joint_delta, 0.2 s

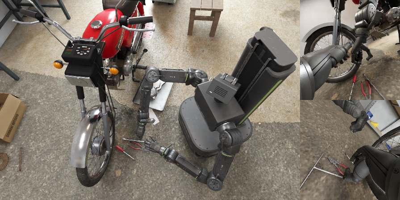R joints 107 22 -146 96 74 -6 38, 537 -73 169, 0 0 -100, 62 79 0, 14, tips 14 21 91, 14 58 91, 5 37 63, -8 34 55, -18 33 50. L joints 25 38 -51 110 29 -16 28, 503 7 211, 34 -60 -73, -64 42 -65, 0, tips 54 -80 67, 20 -67 88, 4 -71 93, -11 -65 89, -27 -58 76. Torso joints 36. Base. Camera 521 395 1551, -8 -47 -88, -95 31 -7

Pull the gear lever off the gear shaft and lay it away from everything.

R500500500500500500500501t500500500i500501500m499500500r500500500l500500500 L500500500500500500500500t501500500i500500500m500500500r500500500l500500500 B500497487
